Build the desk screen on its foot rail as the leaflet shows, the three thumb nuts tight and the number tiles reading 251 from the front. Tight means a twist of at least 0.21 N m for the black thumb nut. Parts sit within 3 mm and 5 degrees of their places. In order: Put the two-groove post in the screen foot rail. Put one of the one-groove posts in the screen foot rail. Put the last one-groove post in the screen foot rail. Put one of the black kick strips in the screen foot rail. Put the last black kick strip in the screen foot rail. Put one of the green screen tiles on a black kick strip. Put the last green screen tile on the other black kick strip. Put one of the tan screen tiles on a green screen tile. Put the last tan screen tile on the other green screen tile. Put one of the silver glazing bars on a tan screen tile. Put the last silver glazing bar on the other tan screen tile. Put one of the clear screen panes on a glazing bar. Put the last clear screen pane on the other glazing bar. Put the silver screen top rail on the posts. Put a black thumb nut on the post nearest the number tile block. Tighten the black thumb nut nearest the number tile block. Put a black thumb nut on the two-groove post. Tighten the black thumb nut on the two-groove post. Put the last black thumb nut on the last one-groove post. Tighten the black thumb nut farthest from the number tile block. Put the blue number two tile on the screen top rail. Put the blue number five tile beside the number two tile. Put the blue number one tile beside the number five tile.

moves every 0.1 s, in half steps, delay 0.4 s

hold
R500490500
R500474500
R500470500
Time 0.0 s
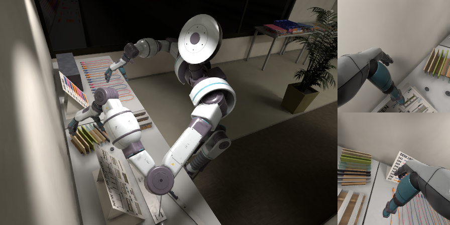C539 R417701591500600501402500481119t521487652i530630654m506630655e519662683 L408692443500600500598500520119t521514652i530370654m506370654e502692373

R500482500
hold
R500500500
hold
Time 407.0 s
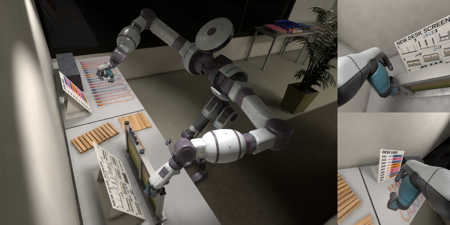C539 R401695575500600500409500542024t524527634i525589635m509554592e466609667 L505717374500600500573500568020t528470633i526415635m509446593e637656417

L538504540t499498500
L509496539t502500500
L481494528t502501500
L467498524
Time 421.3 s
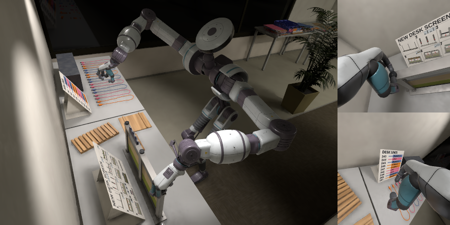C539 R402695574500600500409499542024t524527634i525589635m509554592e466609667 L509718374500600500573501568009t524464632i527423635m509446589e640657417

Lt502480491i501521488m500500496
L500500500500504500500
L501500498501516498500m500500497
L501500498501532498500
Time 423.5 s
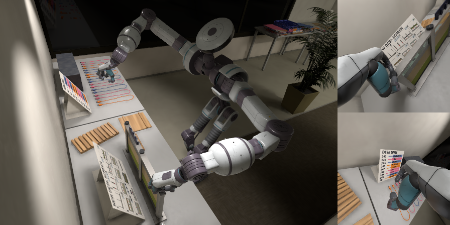C539 R402695574499600500409499542024t524527634i525589635m509554592e466609667 L508718374500600500600500502010t528464633i526423636m509444579e636657416

L497502505500528500500
L498502504500514500500
hold
hold
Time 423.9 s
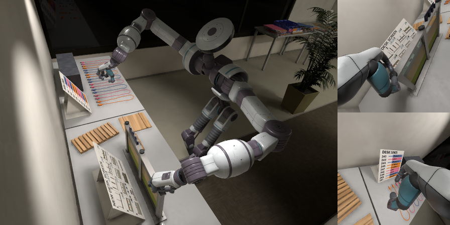C539 R402695574499600500409499542024t524527634i525589635m509554592e466609667 L508717374499600500598501481010t529464633i526423636m509444579e631658416

hold
Lt497489496i502512494
Lt499500500i500501500
Lt500501500i500499500
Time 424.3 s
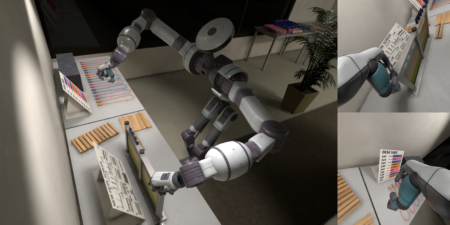C539 R402695574499600500409499542024t524527634i525589635m509554592e466609667 L508717374500600500596500474010t529464633i526423636m509444579e630658415

hold
Lt500501500i500499500
Lt500501500i500499500
Lt500505500i499495500m500500501
Lt498509500i499490499m500501506
Lt496510501i499491499m500502509
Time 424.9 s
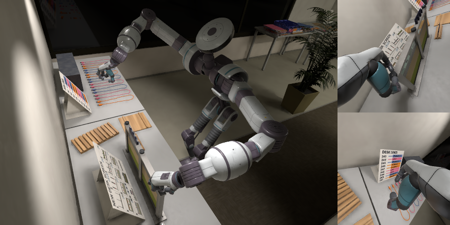C539 R402695575499600500409499542024t524527634i525589635m509554592e466609667 L508718374500600500596500472013t529466634i526422636m509444579e630658415

Lt496503500m500502509
Lt497498500m500500507
Lt499497499
Lm500499503
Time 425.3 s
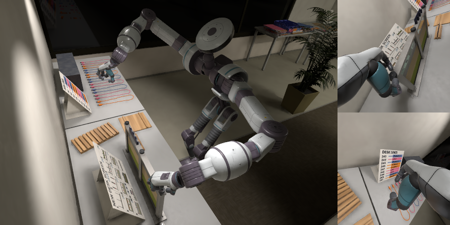C539 R402695574499600500409499542024t524527634i525589635m509554592e466609667 L507718374500600500596500472025t527474634i525413636m509445585e630658415

hold
hold
hold
L500474500
L500452500
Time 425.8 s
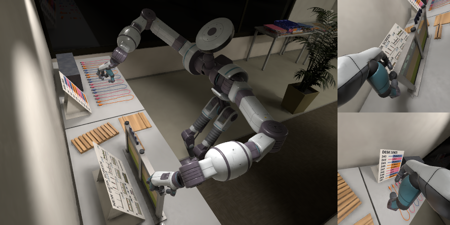C539 R402695574499600500409499542024t524527634i525589635m509554592e466609667 L507718374500600500596500472024t525473633i525411635m509445593e630658415

L500456500
hold
hold
hold
hold
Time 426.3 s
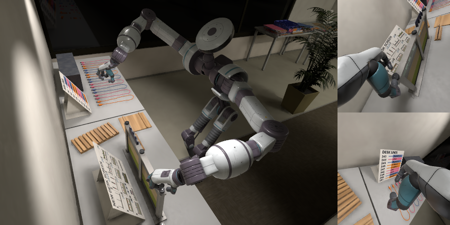C539 R402695574499600500409499542024t524527634i525589635m509554592e466609667 L508711374499600500596501472024t525473633i525411635m509445593e630657415

hold
hold
Lt500502504i500496506m499500505
Lt500513515i501483516m499498525
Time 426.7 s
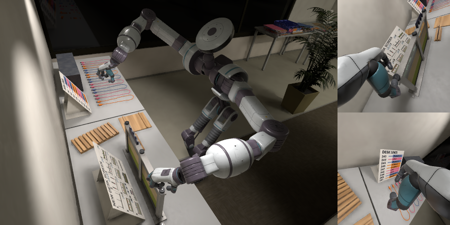C539 R402695574499600500409499542024t524527634i525589635m509554592e466609667 L508711374500600500596500472024t525473633i525411635m509445593e630657416

Lt502526520i503469518m498472550
Lt498533514i508471511m500434553
Lt497526504i507480502m501437533
Li505492499m503459510
Lt498506498i502496499m502480500
Lm501490499
